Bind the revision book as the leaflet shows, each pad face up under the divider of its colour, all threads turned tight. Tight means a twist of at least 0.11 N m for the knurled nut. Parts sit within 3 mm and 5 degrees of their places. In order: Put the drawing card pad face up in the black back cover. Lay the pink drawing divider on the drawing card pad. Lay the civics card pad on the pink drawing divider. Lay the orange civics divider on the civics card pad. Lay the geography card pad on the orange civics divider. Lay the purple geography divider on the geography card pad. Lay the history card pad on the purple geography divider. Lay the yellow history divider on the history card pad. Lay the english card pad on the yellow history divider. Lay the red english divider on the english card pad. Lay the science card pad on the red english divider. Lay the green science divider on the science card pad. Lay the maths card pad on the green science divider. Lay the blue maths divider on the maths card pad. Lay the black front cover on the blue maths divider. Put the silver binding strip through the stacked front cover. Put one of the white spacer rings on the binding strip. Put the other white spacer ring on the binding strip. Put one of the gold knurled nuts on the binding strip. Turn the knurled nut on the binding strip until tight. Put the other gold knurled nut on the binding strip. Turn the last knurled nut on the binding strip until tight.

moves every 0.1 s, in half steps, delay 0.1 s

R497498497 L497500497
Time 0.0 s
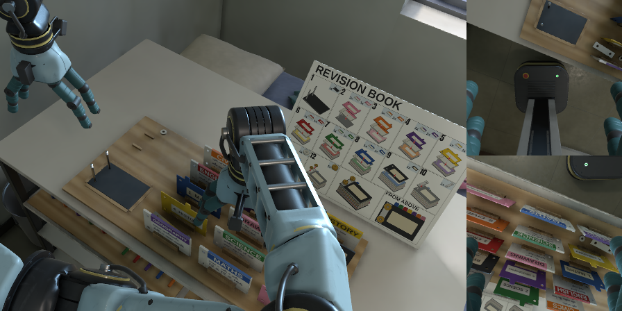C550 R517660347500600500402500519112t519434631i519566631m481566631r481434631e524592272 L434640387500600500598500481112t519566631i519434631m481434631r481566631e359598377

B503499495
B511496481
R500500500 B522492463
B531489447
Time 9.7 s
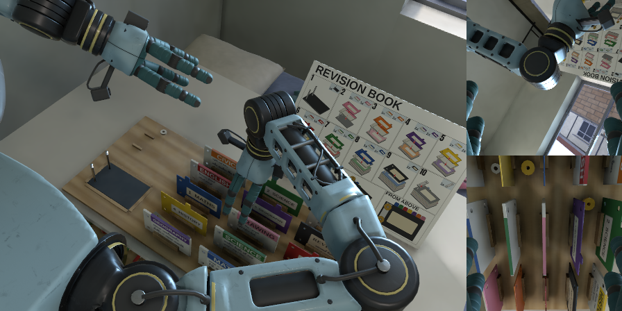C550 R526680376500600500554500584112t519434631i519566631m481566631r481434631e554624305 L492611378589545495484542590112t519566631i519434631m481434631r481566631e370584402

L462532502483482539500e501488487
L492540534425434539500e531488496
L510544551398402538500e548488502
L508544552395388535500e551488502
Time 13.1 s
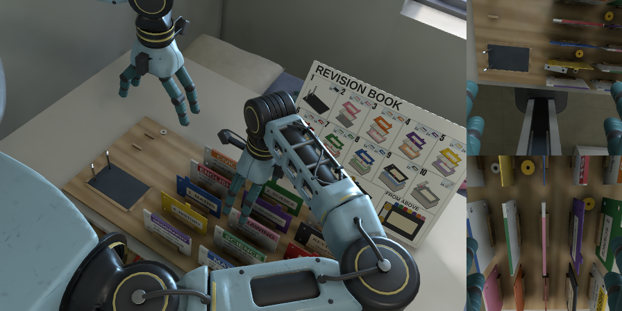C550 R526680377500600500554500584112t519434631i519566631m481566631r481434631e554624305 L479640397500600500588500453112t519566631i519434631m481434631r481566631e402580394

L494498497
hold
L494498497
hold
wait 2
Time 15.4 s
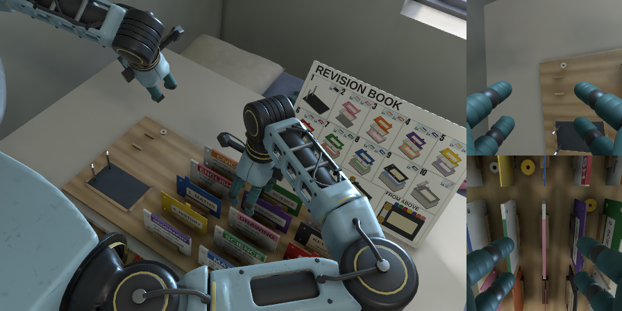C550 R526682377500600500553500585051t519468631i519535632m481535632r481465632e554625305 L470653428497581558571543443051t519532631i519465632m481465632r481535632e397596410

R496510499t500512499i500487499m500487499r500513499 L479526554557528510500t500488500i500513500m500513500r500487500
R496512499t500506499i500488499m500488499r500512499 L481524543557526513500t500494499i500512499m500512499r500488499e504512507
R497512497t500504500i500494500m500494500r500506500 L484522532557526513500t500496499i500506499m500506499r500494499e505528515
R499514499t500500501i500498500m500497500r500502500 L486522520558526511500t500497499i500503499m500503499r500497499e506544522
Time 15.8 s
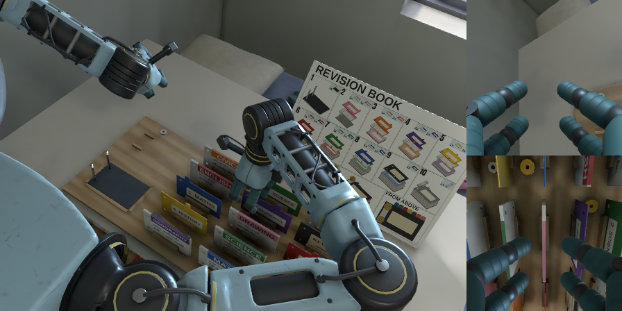C550 R526684377500600500553500585023t519482631i519521631m481521631r481479631e554626305 L467657439504558582559565452023t519518631i519479632m481479632r481521632e395596410

R499514499t500506499i500493498m500493498r500507498 L485520510557528510500t500494499i500507498m500507498r500493498e505556524
R497514500t500502499i500497499m500497499r500503499 L484520499557528510500t500500501i500502500m500502500r500499500e505558524
R497512500t500501500i500498500m500499500r500501500 L486520486557526510500t500497499i500508498m500508498r500492498e509562522
R499512499t500498501i500501501m500501501 L485522472557526510500t500503501i500499501m500499501r500501501e516566518
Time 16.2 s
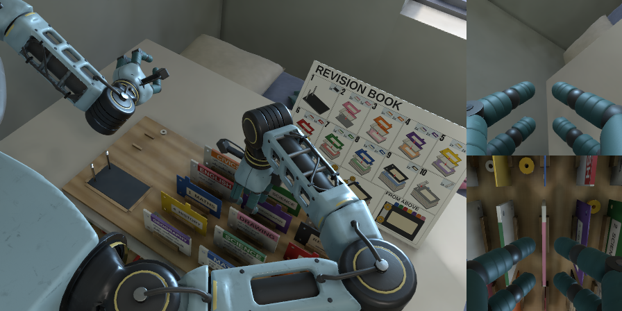C550 R526687377500600500553500585014t519486631i519515630m481515630r481485630e554627305 L465660442516528595548582468013t519514630i519485630m481485630r481515630e396604414

R499512499 L486524462554524510500t500502500i500498501m500498501e519566515
R499510499t500499500 L486522459547522509500e523556508
R499508499 L488520461538518506500e520548505
R499506499 L499524458528518505500e474604519
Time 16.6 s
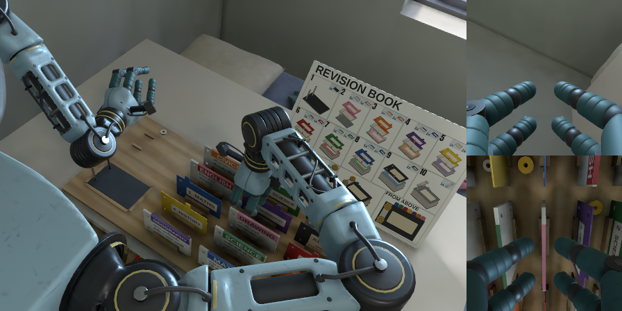C550 R526689377500600500553500585017t519484631i519516631m481517631r481484631e554627306 L463663436529499596539591489016t519516631i519485631m481485631r481515631e399615417

R497506497e499504501 L492522456533516506500e419664522
R496506499 L477526445543516507500e417664512
R494506500 L466532429555518508500e439640492
R497508500 L466544405560524510500e464612480
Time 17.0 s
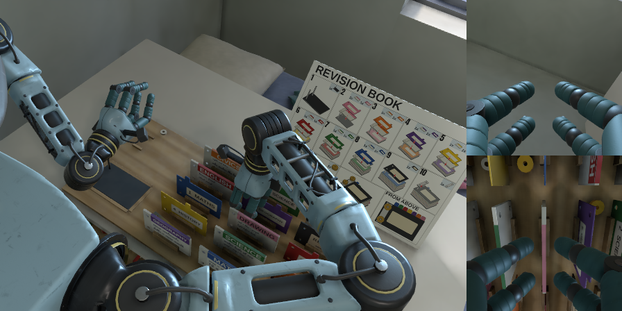C550 R526690376500600500553500585017t519483631i519517631m481517631r481484631e554628305 L463667429539482590536593503017t519517631i519484631m481484631r481516631e391637420

R500508497 L470552389558526511500e474604472
R500508497 L470556383555526511500e475594468
R499506499 L469560382551524510500e474590464
R497504500 L467562383548522507500e466588457
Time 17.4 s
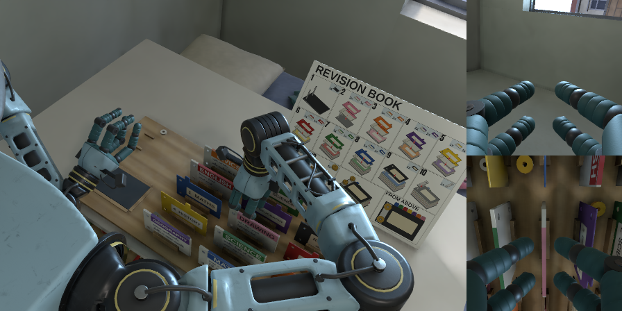C550 R526692376500600500553500585017t519483631i519517631m481517631r481484631e554628306 L458674411552457574532590529017t519517631i519484631m481484631r481516631e385655416

R497504500 L466562385545522507500e461584451
L465562386543520507500e455578446
R499502499 L468558395537518508500e453566447
R499502499 L475548416530514506500e461550454
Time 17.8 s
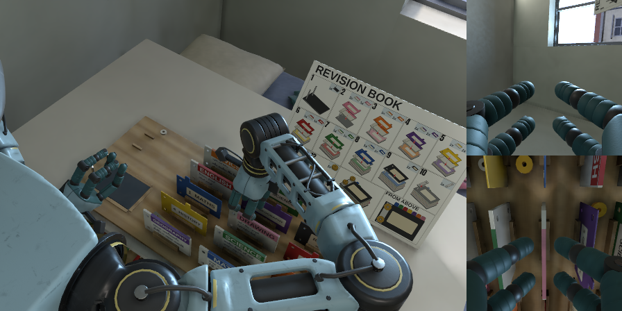C550 R526693377500600500553500585017t519483631i519517631m481517631r481484631e554629306 L452684390562442553534581548017t519517631i519484631m481484631r481516631e379670408

L483534442523510505500e471532467
L491520469
R499500499
hold
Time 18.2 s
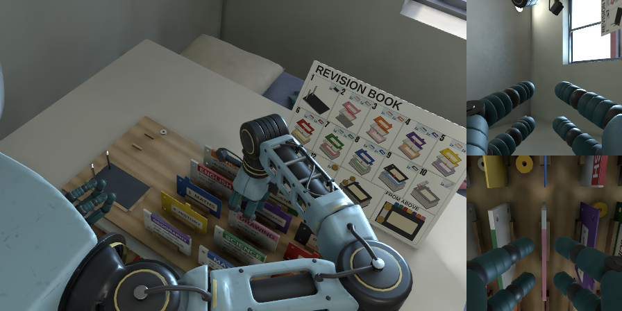C550 R526693377500600500553500585017t519483631i519517631m481517631r481484631e554629306 L449691378567437540535574557017t519517631i519484631m481484631r481516631e374677401

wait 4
L500500500
hold
hold
hold
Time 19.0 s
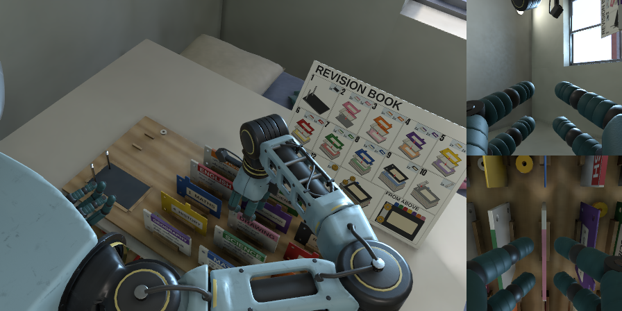C550 R526693377500600500553500585017t519483631i519517631m481517631r481484631e554629306 L449692378567437540535574558017t519517631i519484631m481484631r481516631e374677401

R499514499
R499530499
R500546497
R500552497
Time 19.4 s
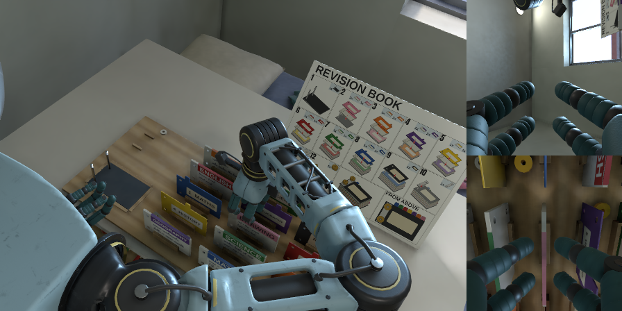C550 R526696377500600500553500585017t519483631i519517631m481517631r481484631e554629306 L449692378567437540535574558017t519517631i519484631m481484631r481516631e374677401

R500550497
R499542499
R499524499
hold
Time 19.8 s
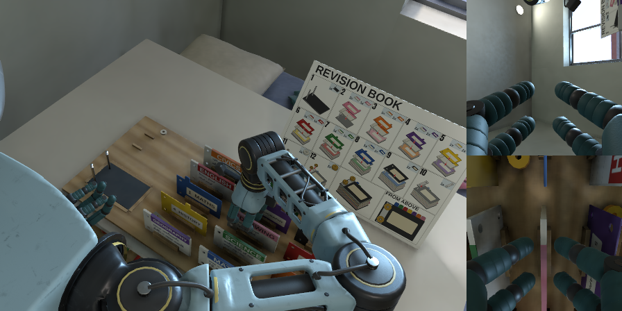C550 R526705376500600500553501585017t519483631i519516631m481517631r481484631e554632307 L449692378567437540535574558017t519517631i519484631m481484631r481516631e374677401

hold
hold
Rt500505500i500495500m500495500r500504500
hold
Rt500505500i500495500m500495500r500505500
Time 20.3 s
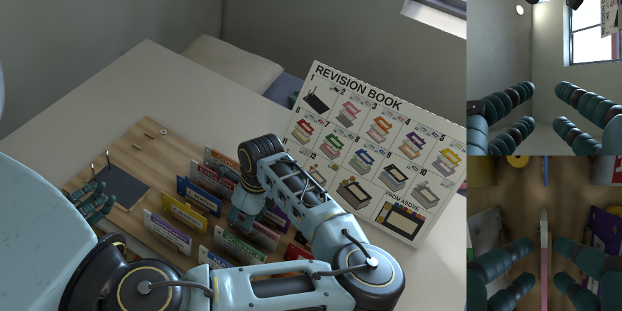C550 R526705376500600500553500585015t519484631i519516631m481516631r481484631e554633307 L449692378567437540535574558017t519517631i519484631m481484631r481516631e374677401

Rt500505500i500495500m500495500r500505500
Rt500505500i500495500m500495500r500504500
Rt500505500i500495500m500495500r500505500
R499496499t500501500i500499500m500497500r500505500
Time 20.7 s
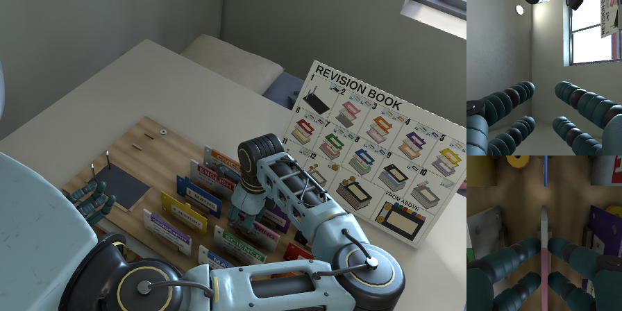C550 R526705376500600500553500585003t519491631i519510631m481510631r481490631e554633307 L449692378567437540535574558017t519517631i519484631m481484631r481516631e374677401

R499478499t500502499i500497499m500498499r500501500
R499454499t500511495i500484492m500484492r500514493
R499420499t500520489i500471482m500471482r500526483
R494396500t500524485i500464474m500465474r500534475e500462494
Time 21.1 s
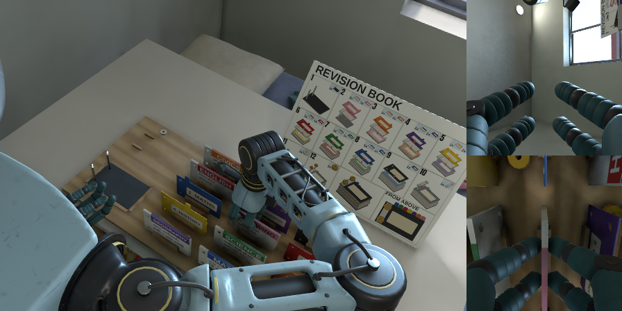C550 R527702376500600500553500585001t519492631i519509631m481509631r481491631e554632306 L449692378567437540535574558017t519517631i519484631m481484631r481516631e374677401

R479386505496502504500m500466475r500533476
R458392512490504510500
R428414520484504520500r500532477
R405440528478504529500
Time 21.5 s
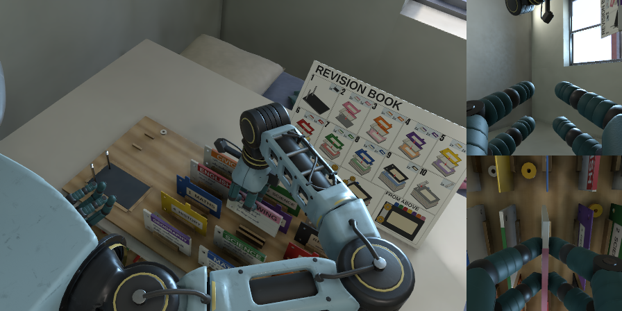C550 R524684377498600499554502584000t519494630i519508631m481507631r481493630e554626307 L449691378567437540535574558017t519517631i519484631m481484631r481516631e373678401

R389464533475506535500
R383480535474506536500
R381490536475508537500e465508586
R381492536475508537500
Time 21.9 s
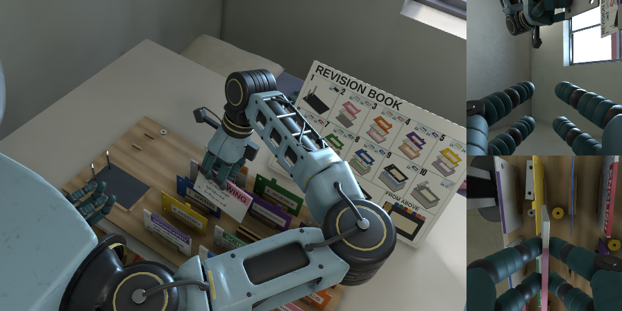C550 R506676382479597486554524581000t519494630i519508631m481507631r481493630e550625321 L449692378567437540535574558017t519517631i519484631m481484631r481516631e373678401

R381494536475508537500
R381494533475506537500
R381494533477506536500
R381494533477508536500
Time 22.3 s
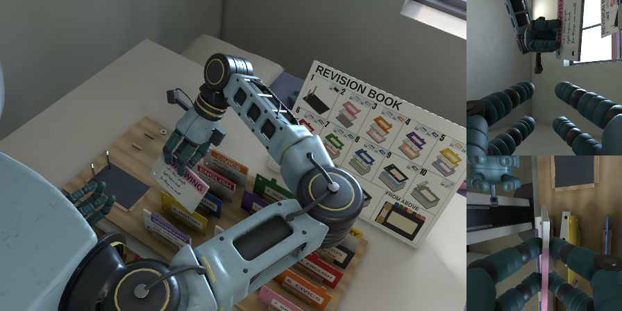C550 R485675389458587473550547573000t519494630i519508631m481507631r481493630e543628335 L449692378567437540535574558017t519517631i519484631m481484631r481516631e374677401

R382494534477508536500e439532567
R388496531477508536500
R407498525481506529500
R431498517486506523500
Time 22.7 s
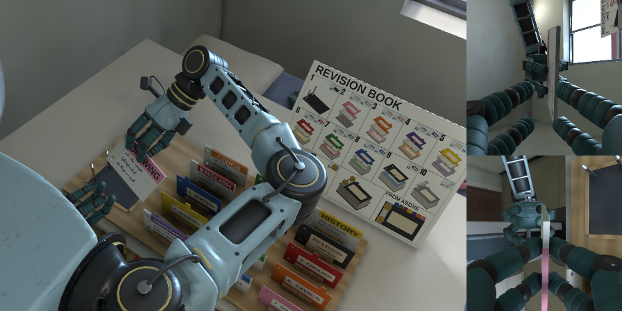C550 R465673394441571463540566563000t519494630i519508631m481507631r481493630e533633347 L449692378567437540535574557017t519517631i519484631m481484631r481516631e373678401

R461498509
hold
hold
hold
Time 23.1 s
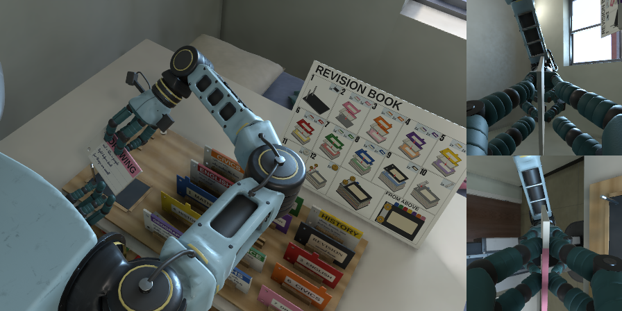C550 R456673397433563460535574558000t519494630i519508631m481507631r481493630e528637351 L449692378567437540535574557017t519517631i519484631m481484631r481516631e373678401

hold
hold
R500500497t500521487
R501500496
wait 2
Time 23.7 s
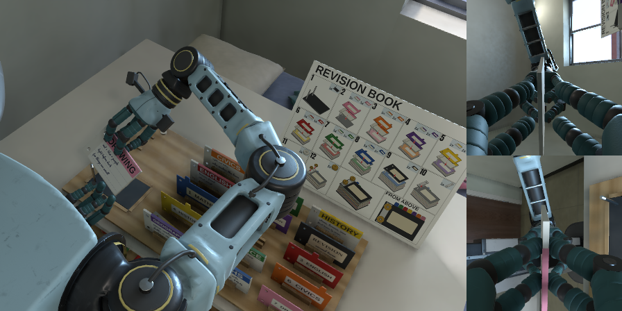C550 R456673397433563461535574558000t519494630i519508631m481507631r481493630e528637351 L449692378567437540535574558017t519517631i519484631m481484631r481516631e373678401

hold
L510488504e492496500
L520478508501500501500e484494499
L526472511e479496496
L523476511e477498495
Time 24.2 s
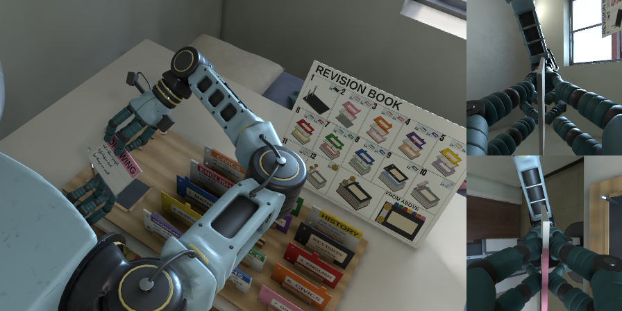C550 R456673397433563461535574558000t519494630i519508631m481507631r481493630e528637351 L450690379567437540535574558017t519517631i519484631m481484631r481516631e372677401

L516484507e484500496
hold
L501496499
hold
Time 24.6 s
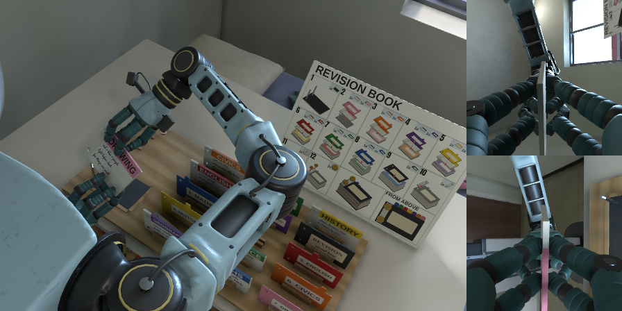C550 R456673397433563461535574558000t519494630i519508631m481507631r481493630e528637350 L454687381567438539535574558017t519517631i519484631m481484631r481516631e370677400

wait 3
L500500497
hold
hold
Lt500496500i500505500m500505500r500495500
hold
Lt500496500i500505500m500505500r500495500
Lt500496500i500505500m500505500r500495500
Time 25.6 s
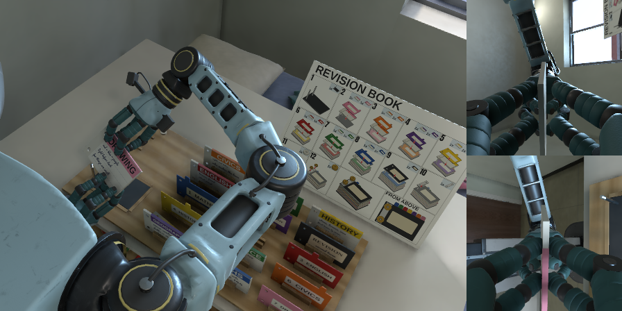C550 R456673397433563461535574558000t519494630i519508631m481507631r481493630e528637351 L454687380568438539535574558010t519514631i519487631m481487631r481512631e370677400

Lt500496500i500505500m500505500r500495500
Lt500496500i500503500m500505500r500495500
Lt500496500i500499500m500501500r500499500
Lt500496500
R500500497 Lt500497499i500508497m500508497r500492497
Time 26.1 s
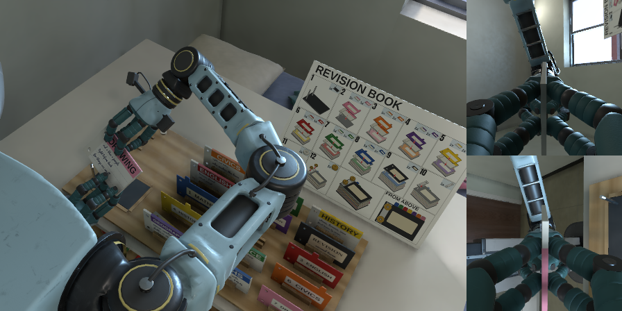C550 R456673397433563461535573558000t519493630i519508631m481507631r481493630e528637351 L454687380568438539535574558003t519509631i519489632m481490632r481509632e370677400

Lt500489494i500524488m500523488r500479489
Lt500481488i500535478m500534477r500468479
Lt500478486i500536475m500536474r500465475
hold
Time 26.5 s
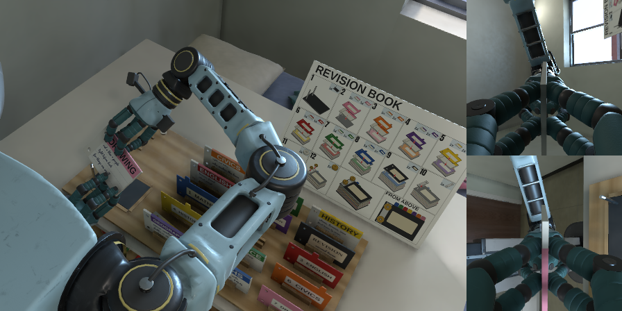C550 R456673397433563461535574558000t519493630i519508631m481507631r481493630e528637350 L454687380568438539535574558000t519507630i519492631m481493631r481507631e370677400

Rt500521488i500465474r500533476 Lt500479487
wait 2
Rt500511495i500480489m500481490r500518490
Rt500500499i500500501m500499500r500499500
Rt500498500i500502500m500502500r500498500
Rt500496500i500504500m500504500r500496500
Rt500493500i500507499m500507499r500493500
Rt500493500i500508499m500508499r500493500
Ri500505500m500505500r500495500
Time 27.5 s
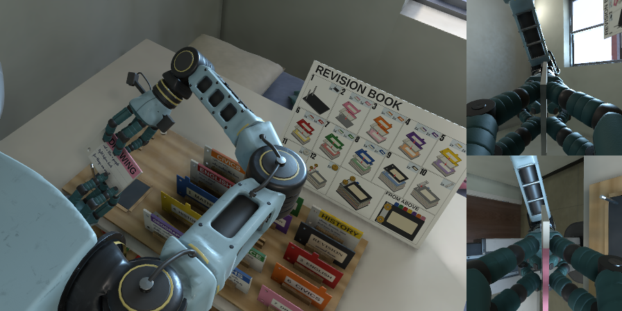C550 R456673397433563461535574558010t519487631i519513631m481513631r481487631e528637350 L454687380568438539535574558000t519506630i519492631m481492631r481507631e370677400

Ri500502500
R510490501
R527476509
R555472500504498496500 L500500500497498500500
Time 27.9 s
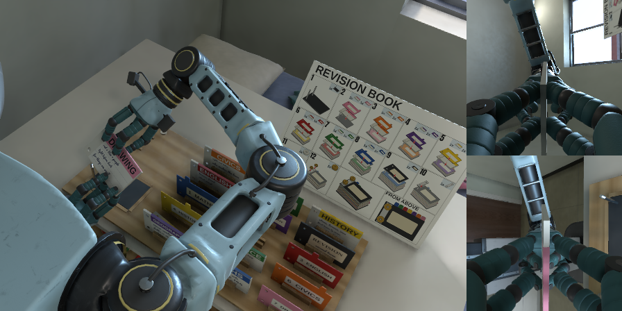C550 R457672397433563461535574558017t519483631i519517631m481517631r481483631e528637350 L454687380568438539535574558000t519506630i519492631m481492631r481507631e370677400

R580482474510496487500 L500504503490496504500e483510486
R598500444514496480500 L500510508480490509500
R604512422516496474500e579478417 L499514513471486511500
R605520412518494473500e575478409 L499516516465482514500
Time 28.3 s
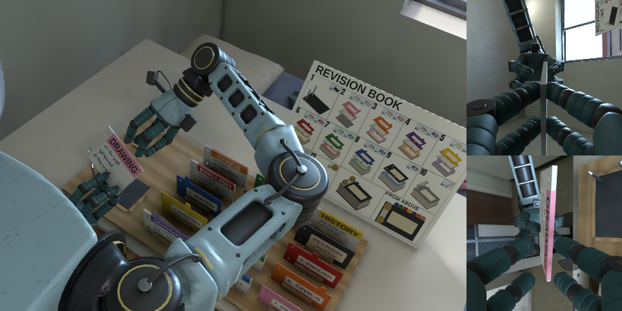C550 R470670393439570464540567563017t519483631i519517631m481517631r481483631e535634345 L454688382568443546530579553000t519506630i519492631m481492631r481507631e367679398

R604524411518494473500e568478402 L498518517462480514500
R601524411518494473500 L498518520461480515500
R601524411518494473500 L496518521459480514500
R600524410516494471500 L498518520459480514500
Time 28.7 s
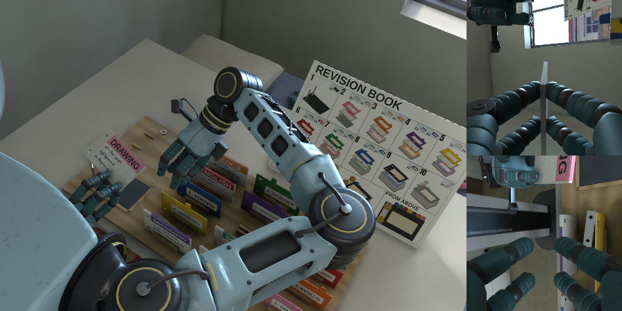C550 R489674378452583471548552571017t519483631i519517631m481517631r481483631e548630327 L453692386565461565518591537000t519506630i519492631m481492631r481507631e365681395

R600526410516494471500 L498518520459480514500
R600526410516494471500 L498518520461480515500
R601526411516494471500 L498520523461480515500
R601524411516494471500 L498526520465484514500
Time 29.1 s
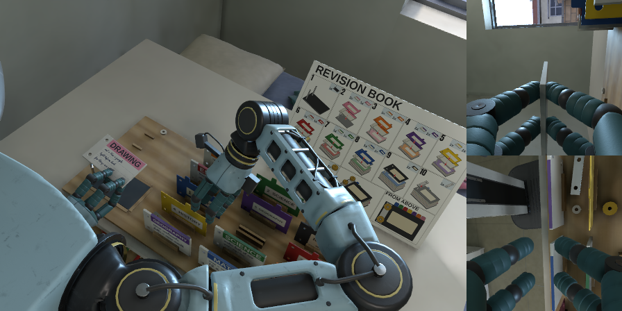C550 R507679363467592480553536577017t519483631i519517631m481517631r481483631e554629306 L453695390559484579506599515000t519506630i519492631m481492631r481507631e364682393

R600526410516494471500 L498536514475488509500
R600526410518494473500 L497536506485492505500
R600526410518494473500
R598530411516494471500
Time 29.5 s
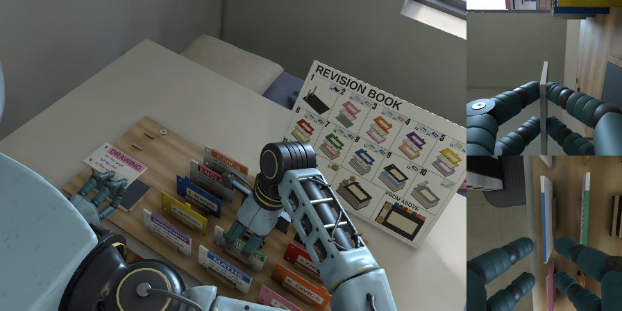C550 R525684348482598490555518582017t519483631i519517631m481517631r481483631e553630282 L453702393554499584500600501000t519506630i519492631m481492631r481507631e364684391

R594538413515494473500
R577546427512496476500e448504401
R553550451508496483500e462506436 Le499504501
R526542472504498490500
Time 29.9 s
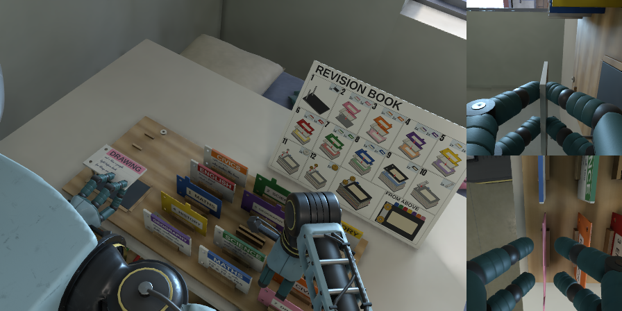C550 R541691334497600499554503584017t519483631i519517631m481517631r481483631e544630260 L453702392553500585500600500000t519506630i519492631m481492631r481507631e364684390

R510524490
R501510496
L497500500
hold
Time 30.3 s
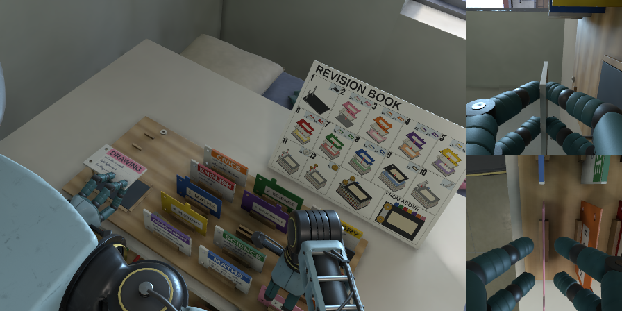C550 R543696332500600500553500585017t519483631i519517631m481517631r481483631e542631256 L453702393553500585500600500000t519506630i519492631m481492631r481507631e364685390

hold
Lt500480488r500465474
R497498500
R496498502
L496498502
R496498502
L497500500
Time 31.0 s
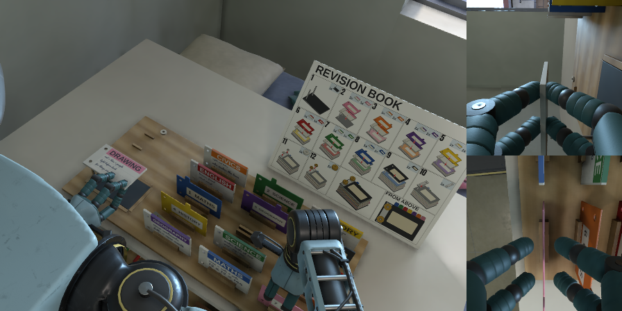C550 R543696332500600500553500585017t519483631i519517631m481517631r481483631e542631256 L453702393553500585500600500000t519506630i519492631m481492631r481507631e364685390

hold
hold
R497510497 L499508499497500503500
R497524497 L499518501496500504500
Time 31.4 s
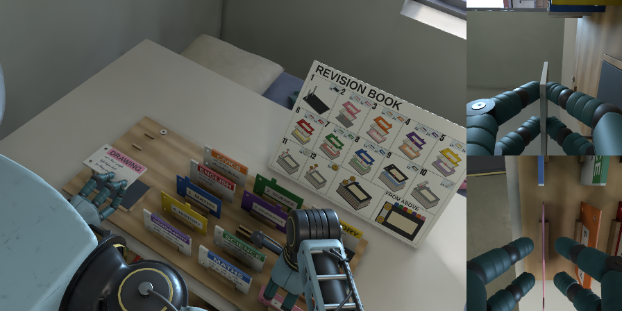C550 R543696332500600500553500585017t519483631i519517631m481517631r481483631e542631257 L453702393553500585500600500000t519506630i519492631m481492631r481507631e364685390

R497538497 L499528501493500504500
R499544499501500499500 L497530500492500506500e504498498
R497540500 L499530499489500506500
R496530499 L499526499490500507500
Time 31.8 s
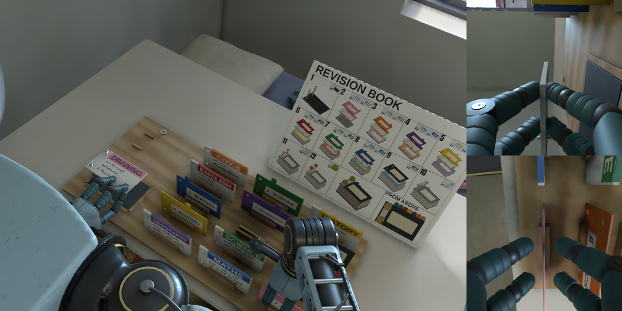C550 R543702332500600500554500584017t519483631i519517631m481517631r481483631e543631257 L453707393553505584497600496000t519506630i519492631m481492631r481507631e364685390

R496518499 L499518499
hold
hold
hold
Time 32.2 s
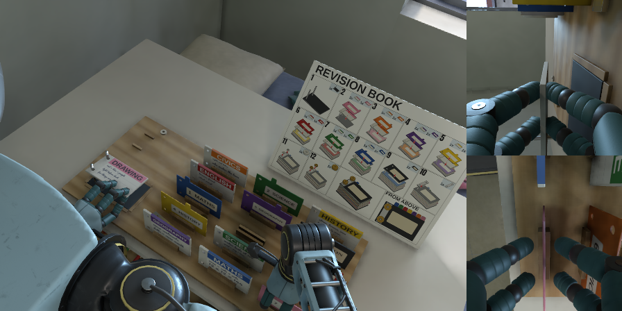C550 R543706332500600500553500585017t519483631i519517631m481517631r481483631e543630258 L453710393553510584494600492000t519506630i519492631m481492631r481507631e364685390

Rt500504500i500496500m500495500r500504500 L497494500t500485492i500528483m500528483r500472482
L499490499t500495497i500510495m500510495r500490495
Ri500496500m500495500 L500488497t500501500i500499500m500499500r500501500
Rt500504500i500496500m500495500r500504500 L507488493t500503500i500497500m500497500r500503500
Rt500504500i500496500m500495500r500504500 L522492482t500504500i500495500m500495500r500505500
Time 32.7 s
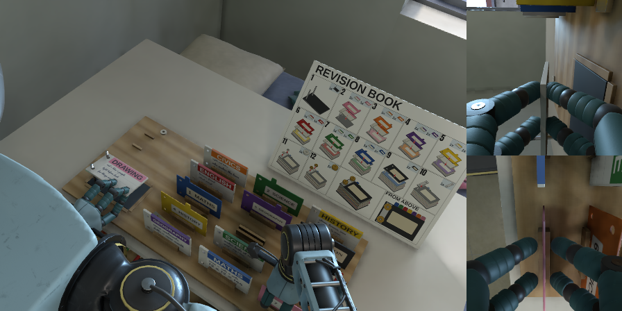C550 R543706332500600500553500585010t519487631i519513631m481512631r481487631e543630258 L453709393553510584494599492001t519508630i519491631m481491631r481508631e364685390

Ri500496500m500495500r500504500 L540494469t500508500i500493499m500492499r500508499
Rt500504500i500496500m500495500r500504500 L553496459t500507501i500494500m500494500r500508500
R499494499t500504500i500496500m500496500r500504500 L551496452t500504501i500496500r500504500e560528472
R499474499i500496500m500499500r500504500 L523490447504502498500i500499500m500499500e538518478
